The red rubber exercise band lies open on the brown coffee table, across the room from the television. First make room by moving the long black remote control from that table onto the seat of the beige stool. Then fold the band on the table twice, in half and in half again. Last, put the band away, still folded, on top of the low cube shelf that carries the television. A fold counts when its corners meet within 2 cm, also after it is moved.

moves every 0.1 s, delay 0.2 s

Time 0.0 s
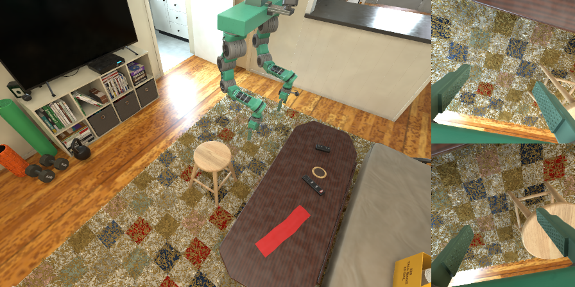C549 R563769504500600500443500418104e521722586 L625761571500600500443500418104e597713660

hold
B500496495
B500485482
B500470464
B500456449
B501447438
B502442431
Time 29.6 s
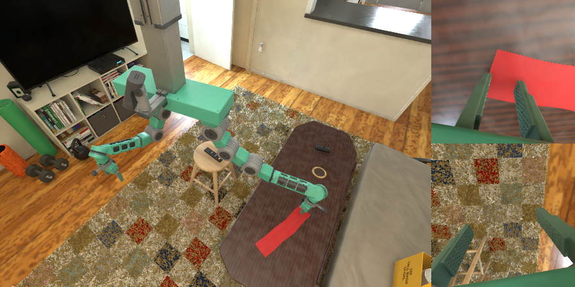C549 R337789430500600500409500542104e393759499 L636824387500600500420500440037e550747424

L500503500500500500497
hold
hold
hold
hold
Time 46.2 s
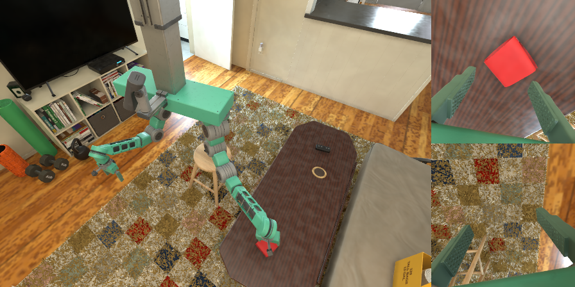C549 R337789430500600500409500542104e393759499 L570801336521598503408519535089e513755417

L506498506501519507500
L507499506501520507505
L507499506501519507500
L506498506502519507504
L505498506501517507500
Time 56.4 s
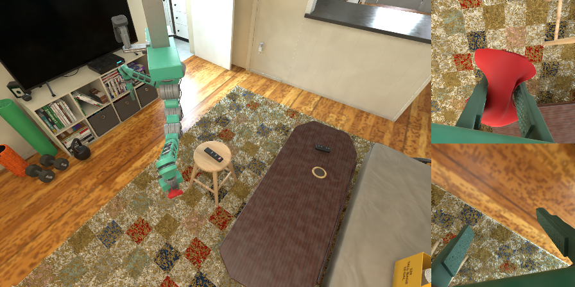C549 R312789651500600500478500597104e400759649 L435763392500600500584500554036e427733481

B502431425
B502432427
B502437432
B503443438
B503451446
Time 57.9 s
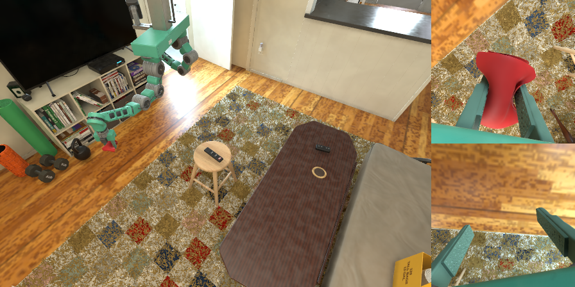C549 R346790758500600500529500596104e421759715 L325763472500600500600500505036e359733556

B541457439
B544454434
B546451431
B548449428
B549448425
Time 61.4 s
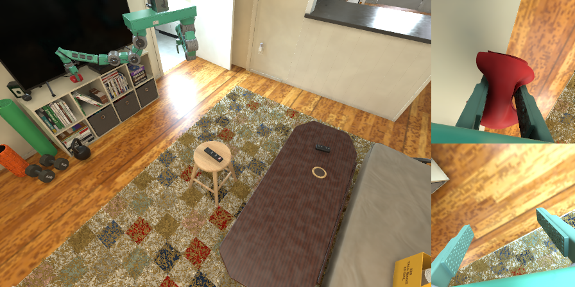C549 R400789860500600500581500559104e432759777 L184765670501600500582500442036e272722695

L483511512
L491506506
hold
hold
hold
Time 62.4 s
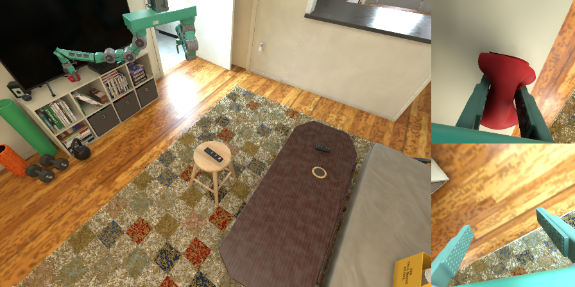C549 R400789860500600500581500559104e432759777 L175772678500600500581500442036e267721697

L500512500
L499504500500500500528
L499499500
L500499500500500500537
L501498500
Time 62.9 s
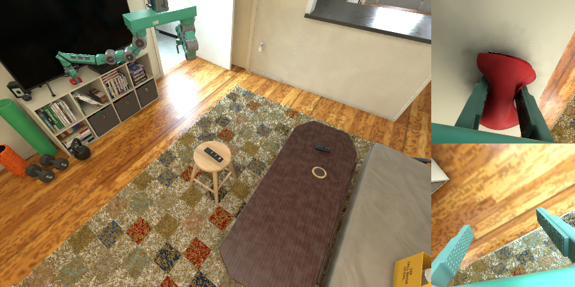C549 R400789860500600500581500559104e432759777 L174778678500600500581500442044e267723697

L500497500500500500534
L500497500
L500497500500500500530
L501496500
L501496500
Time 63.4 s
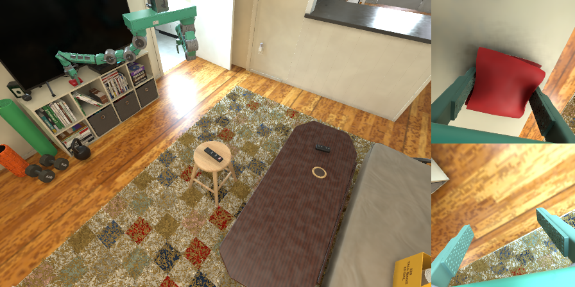C549 R400789860500600500581500559104e432759777 L174777678500600500581500442083e267722697

hold
hold
hold
L500487500
L500475499
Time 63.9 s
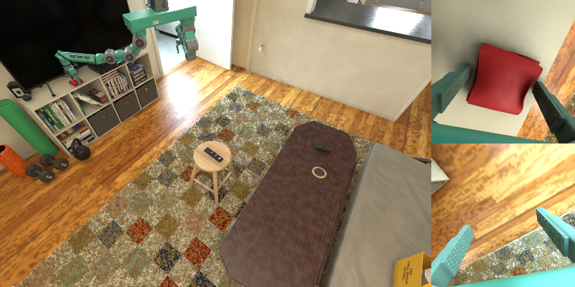C549 R400789860500600500581500559104e432759777 L175775678500600500581500442104e267722697

L501465497
L504466494
L512469483
L520476472
L527484464
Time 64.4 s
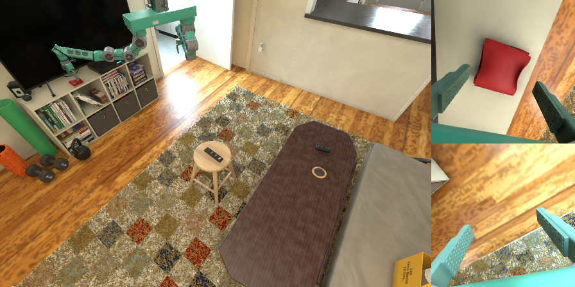C549 R400789860500600500581500559104e432759777 L176761675500600500581501442104e267716696

L527489463
L522492469
L515494479
L507497490
hold
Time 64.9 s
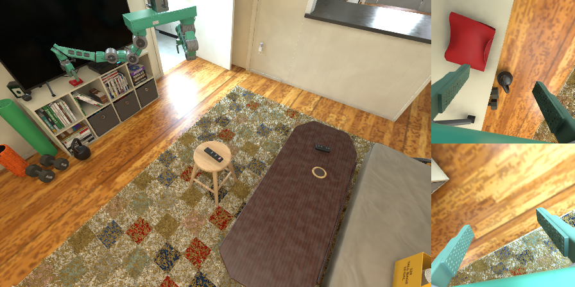C549 R400789859500600500581500559104e432759777 L188755660499600500581501442104e274717690

hold
L500500500
hold
hold
hold
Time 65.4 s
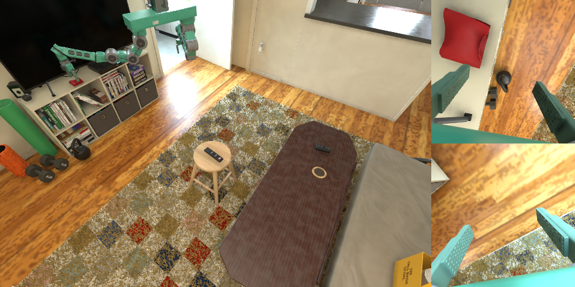C549 R400789860500600500581500559104e432759777 L188754659500600500581500442104e274717689

hold
hold
hold
hold
hold
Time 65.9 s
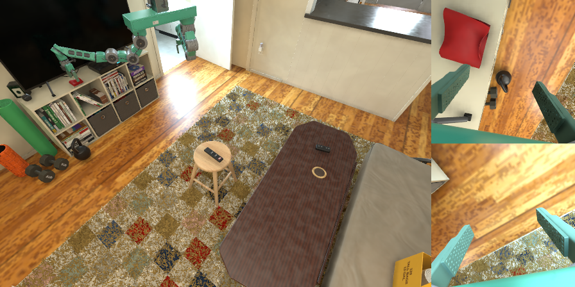C549 R400789860500600500581500559104e432759777 L188754659500600500581500442104e274717689

done
